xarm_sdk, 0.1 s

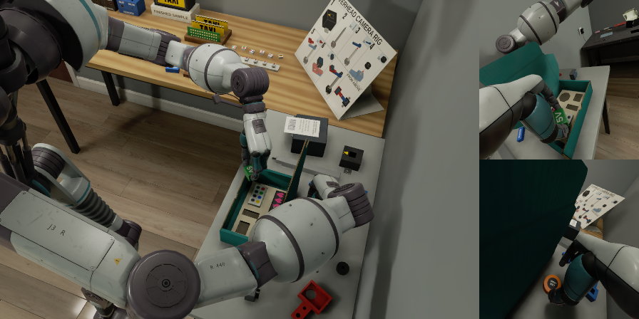R 713 151 76, -20 -2 -98, -10 100 0, 39, tips 21 17 153, 21 99 154, 9 54 93. L 524 209 115, -5 -20 -98, -63 76 -13, 21, tips 22 -28 153, 23 -83 155, 9 -56 79. Base. Camera 675 -461 1008, -17 61 -78, 96 27 0
right.set_servo_cartesian([712.6, 150.8, 76.2, 179.9, -11.5, -174.4])
right.set_gripper_position(278)
right.move_thumb(21.4, 17.1, 153.3)
right.move_index(21.4, 98.6, 154.5)
right.move_middle(8.8, 54.4, 93.0)
left.set_servo_cartesian([523.6, 209.0, 114.8, -172.5, -9.4, -141.4])
left.set_gripper_position(151)
left.move_thumb(21.5, -28.0, 152.9)
left.move_index(22.9, -83.5, 154.6)
left.move_middle(9.0, -55.7, 78.9)
base.move(0.0, 0.0, 0.0)

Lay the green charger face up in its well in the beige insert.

right.set_servo_cartesian([712.7, 150.7, 76.5, 179.8, -11.5, -174.4])
right.move_thumb(21.3, 17.2, 153.3)
right.move_index(21.4, 98.8, 154.3)
right.move_middle(8.8, 54.3, 92.2)
left.set_servo_cartesian([526.6, 178.8, 109.8, -171.7, -8.6, -151.0])
left.set_gripper_position(43)
left.move_thumb(22.3, -36.5, 151.5)
left.move_index(23.7, -75.0, 152.9)
left.move_middle(9.1, -54.9, 79.5)
